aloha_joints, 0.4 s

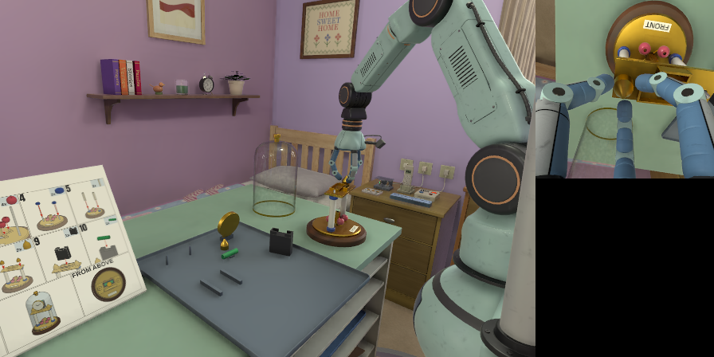R joints 27 25 102 2 49 -109, 439 -224 1027, 0 0 -100, 16 99 0, 27, tips 0 -22 147, 19 11 147, -18 11 146. Torso joints 317. Base. Camera -68 681 1298, 66 -70 -27, -72 -69 3
[0.470, 0.432, 1.779, 0.042, 0.859, -1.909, 0.19, 0.000, -0.022, 0.147, 0.019, 0.011, 0.147, -0.018, 0.011, 0.146, 0.317, 0.000, 0.000, 0.000]

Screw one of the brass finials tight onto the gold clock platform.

[0.471, 0.434, 1.781, 0.046, 0.853, -2.572, 0.19, 0.000, -0.022, 0.147, 0.018, 0.011, 0.147, -0.018, 0.010, 0.146, 0.316, 0.000, 0.000, 0.000]
